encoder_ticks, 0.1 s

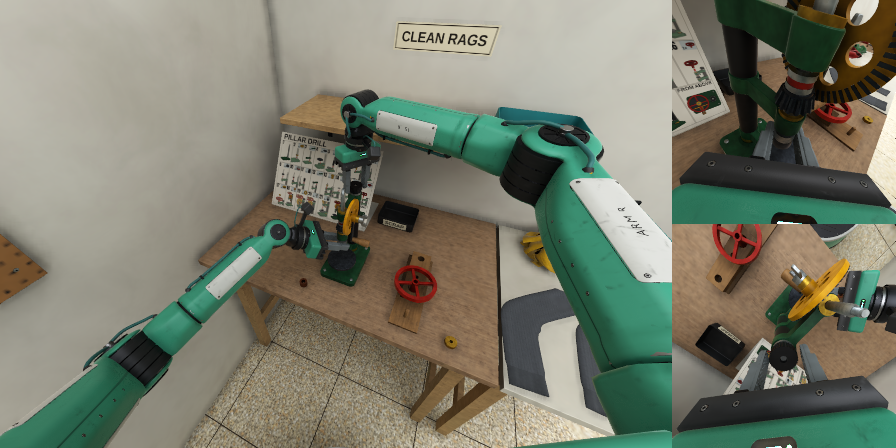R joints 97 18 -97 61 -82 88 -161, 745 -114 280, 0 1 -100, -40 92 1, 46. L joints 43 17 -49 80 87 -49 -51, 668 -73 134, 18 -89 -41, -98 -20 0, 27. Torso joints 675. Head -5 42. Camera 140 -7 692, 74 -6 -67, -9 -100 0
3146,2249,946,2742,1114,3054,219,46,2537,2236,1488,2953,3040,1495,1465,27,675,1992,2527

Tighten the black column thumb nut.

3146,2249,946,2743,1114,3054,218,47,2537,2236,1488,2951,3041,1494,1466,0,675,1993,2527
